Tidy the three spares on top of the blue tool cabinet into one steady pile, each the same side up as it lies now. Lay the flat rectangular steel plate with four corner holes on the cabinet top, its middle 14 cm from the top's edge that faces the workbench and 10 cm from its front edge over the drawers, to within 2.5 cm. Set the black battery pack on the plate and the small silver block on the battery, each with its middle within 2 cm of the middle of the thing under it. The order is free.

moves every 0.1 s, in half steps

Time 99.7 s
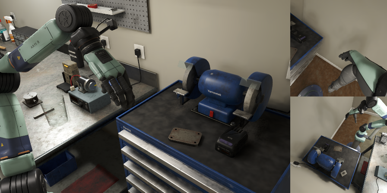C530 R473592409500600500572500431096t515488623i521606624m504606625r487607622l472604602e370589445

hold
R505504504500496500500
R513512510500488500500
R524526520500476500500e494498495
R536538528500466500500e495500497
R545548536500456500500e502504505
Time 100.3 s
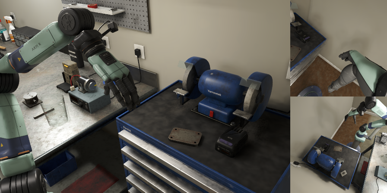C530 R475595411500600500578500438096t515488623i521606624m504606625r487607622l472604602e370589445

R550552541500450500500e505502504
R553556542500448500500e505498498
R553558542501448498500e507492490
R553558542501448498500e512490488
R553558542501448498500e517488488
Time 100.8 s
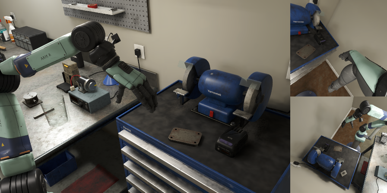C530 R485606419500600500595500467096t515488623i521606624m504606625r487607622l472604602e371588444

R555556543501446498500e522486486
R555556543501446498500e527482480
R555556543501446498500e529474465
R555556543501448498500t500501500i500499500m500499500r500499500e529460438
R555558543500448500500
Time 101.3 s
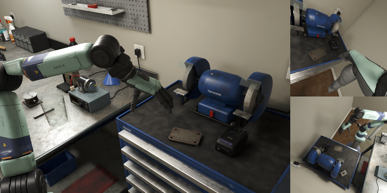C530 R496617427500600500600500503096t515488623i521605624m504606625r487606622l472604602e376584439

R555558543500448500500
R554558545500446500500
R552556544501446498500t500502501i500498501m500497500r500498500l500498501
R552554544503446499500t500499500i500500501m500499500r500500499l500499500
R552552544503448497500r500501500
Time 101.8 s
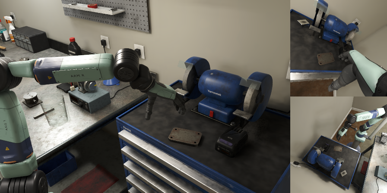C530 R506628436499600499593501538096t515489624i521604625m504604625r488604621l472603603e387575423

R551550541503448499500t500499500m500501500l500501500
R549548538501448498500m500501500
R544546534501446498500
R538542528501446498500t500501500r500499500
R531538523503446499500
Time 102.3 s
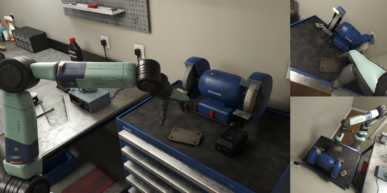C530 R515638443500600499574500568096t515488623i521603625m504605625r487606622l472604603e402577423

R528532520503446499500
R533544524502452501500
R544564534500458500500
R545576536500466500500
R536572528500472500500e568544543
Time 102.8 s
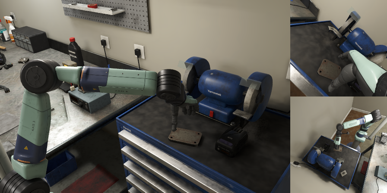C530 R522647449500600500549500587096t515489623i521603625m504605625r488605622l472603603e418582428

R521552516500480500500e546534534
R512530508e526522525
hold
R502506501
hold
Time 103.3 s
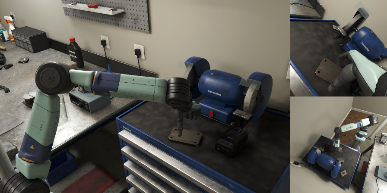C530 R525654451500600500541500591096t515489623i521603625m504605625r488605622l472603603e423587433

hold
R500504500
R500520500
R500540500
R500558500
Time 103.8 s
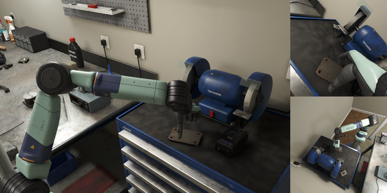C530 R525657451500600500541500591096t515489623i521603625m504605625r488605622l472603603e424587433

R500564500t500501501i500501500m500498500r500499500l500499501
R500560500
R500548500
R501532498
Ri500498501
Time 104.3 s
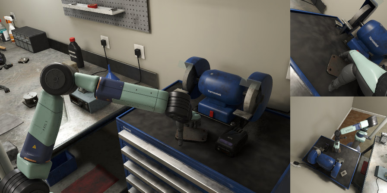C530 R525665451501600501541498591096t515490624i521607624m503608624r488605621l472601604e426589435

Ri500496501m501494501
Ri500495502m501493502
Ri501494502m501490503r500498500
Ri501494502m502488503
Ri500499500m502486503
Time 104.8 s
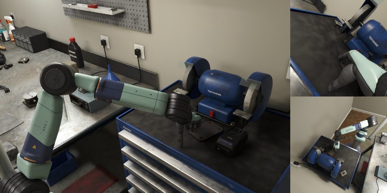C530 R526666451502600502541497591095t515490624i521598627m505603626r486609620l472601604e426589435

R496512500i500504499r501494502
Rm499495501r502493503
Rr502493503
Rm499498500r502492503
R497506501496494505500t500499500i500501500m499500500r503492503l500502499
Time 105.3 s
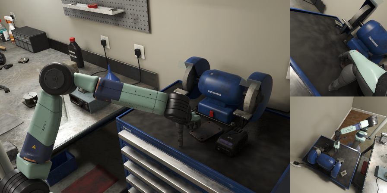C530 R526666451503600502542497591095t515490624i521603625m505599626r486607621l472601604e425589435

R500492500497486501500m498501500e510512511
R504476502497476497500i500502500m498503500l500502499e513512510
R513458501498464490500m499503499e521512503
R520446500500458485500m500504499r501500500
R522452499501454483500r499504499
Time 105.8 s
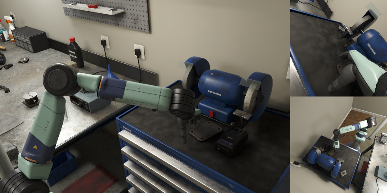C530 R528660451508600502524496597096t515490624i521604624m503603626r489601623l472603603e428590435

R523460498502452481500r498505498e537518497
R527468499502452481500e541524501
R529470498503450479500
R531472499503452479500r500501500
R530476501503452479500e549532499
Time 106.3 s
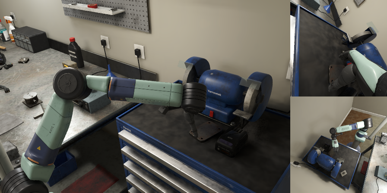C530 R533654451520598508491494599096t515490624i521604624m503604625r487605621l472603603e435594434

R529480500502452481500e548536500
R529488500502452481500
R529496500502450481500
R526510501503452479500
R522530501502456481500
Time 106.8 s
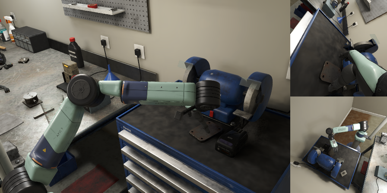C530 R539652452528594517459496591096t515490624i521604624m503604625r487606622l472603603e445600433

R516550503502466486500
R515570507502478492500
R512576508t500501500i500499501m501499500r500498500l500499501
R512570508
R509554504m500499500r500499500
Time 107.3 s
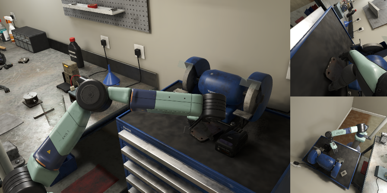C530 R542665453530593522447497585096t515491624i521604625m504604625r487604622l472602603e450606433

hold
R502516501
hold
hold
hold
Rt500514501i500488500m500490500r500489500l500494503
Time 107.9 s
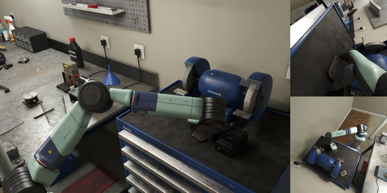C530 R542667453531593522447497585096t515490623i521603625m504603625r487604622l472602603e451607434

Rt500515501i500487500m500488500r500488500l500493504
Rt501514501i500488500m500488500r500489500l500493503
Rt502512500i500487500m500493500r500488500l501491503
R503504499500500500500t502506501i500496501m500499500r500495500l500493502
Rt502520500i500489501m500496500r500499500l500499500
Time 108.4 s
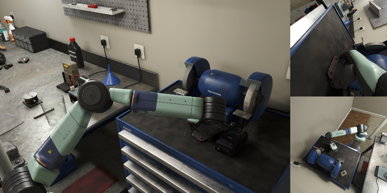C530 R542667454531593522447497585076t513502624i520593625m504593625r487586622l473586610e451607434

Rt503535497i500482501m500491500
Rt504540494i500477500m500488499
hold
Ri500476499m501487499r500499500
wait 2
R489502495
R479500488
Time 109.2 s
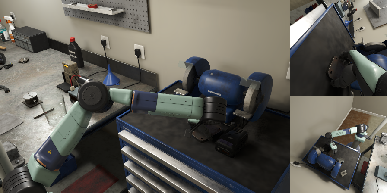C530 R542667453531593522447497585073t513505624i521593625m504594625r487587622l474586610e451607434

R469500481
R465500480t503529497i500482500m500490499l499503499
R473500483t501510500i500494501m500497500l500501500
Rt500499500i500501500m500501500r500501500
Rt500497500i500503500m500503500r500504500l500503499
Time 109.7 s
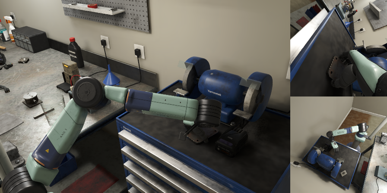C530 R537667450531593522447497585076t512503624i521594625m504595625r487587622l474586610e447604435

Rt501495500i500505500m500505500r500506500l500505498
Rt502485499i500511499m500512500r500516500l500510496
Rt503485498i500507500m500508500l499514494
Rt502493499i500502500m500502500l498512495
Rt501501501l498510496
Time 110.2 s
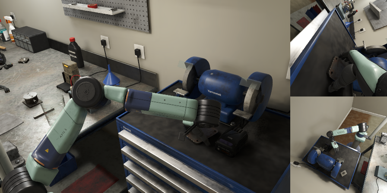C530 R537667450531593522447497585096t515488623i521605625m504605625r487604622l474596606e447603435

hold
hold
hold
R503500503496500505500
R505498504493498510500
